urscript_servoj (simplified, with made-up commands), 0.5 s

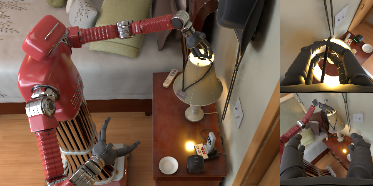R joints 20 52 38 107 -59 92 -98, 403 -399 1318, 46 87 -19, 77 -50 -40, 126, tips 18 -74 147, 18 74 147, -18 74 147, -18 -74 147. L joints 93 8 -50 40 -118 74 -112, 800 83 1261, 58 -34 -74, -67 -72 -19, 0, tips 18 3 147, 18 -6 148, -18 -5 147, -18 4 147. Torso joints 517. Camera 564 -988 2263, -7 64 -76, 100 3 -7
right: servoj([0.3405, 0.9115, 0.6576, 1.8597, -1.0263, 1.6088, -1.7039])
right: rq_move(0)
right: set_thumb([0.018, -0.074, 0.147])
right: set_index([0.018, 0.074, 0.147])
right: set_middle([-0.018, 0.074, 0.147])
right: set_ring([-0.018, -0.074, 0.147])
left: servoj([1.6159, 0.1402, -0.8783, 0.7031, -2.0624, 1.2859, -1.9469])
left: rq_move(255)
left: set_thumb([0.018, 0.003, 0.147])
left: set_index([0.018, -0.006, 0.148])
left: set_middle([-0.018, -0.005, 0.147])
left: set_ring([-0.018, 0.004, 0.147])
set_torso([0.517])

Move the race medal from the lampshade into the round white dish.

right: servoj([0.3400, 0.9113, 0.6584, 1.8604, -1.0261, 1.6090, -1.7036])
left: servoj([1.6899, 0.1414, -0.8670, 0.6943, -2.0419, 1.2967, -1.9559])
left: set_thumb([0.018, -0.025, 0.129])
left: set_index([0.018, 0.033, 0.119])
left: set_middle([-0.018, 0.033, 0.119])
left: set_ring([-0.018, -0.035, 0.119])
